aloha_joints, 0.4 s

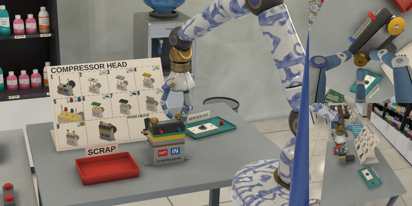R joints -13 24 0 101 -1 55 17, 504 100 165, 0 -1 -100, 100 -6 0, 39, tips 0 -28 147, 24 14 147, -23 14 147. Torso joints 539. Base. Camera -753 1001 797, 79 -50 -36, -54 -84 1
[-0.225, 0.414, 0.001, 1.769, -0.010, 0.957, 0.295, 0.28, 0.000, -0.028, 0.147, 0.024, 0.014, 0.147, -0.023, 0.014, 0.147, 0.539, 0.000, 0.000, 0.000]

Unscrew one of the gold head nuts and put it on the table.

[-0.228, 0.415, -0.001, 1.766, -0.010, 0.958, 0.304, 0.06, 0.000, -0.017, 0.146, 0.014, 0.008, 0.145, -0.013, 0.007, 0.145, 0.539, 0.000, 0.000, 0.000]
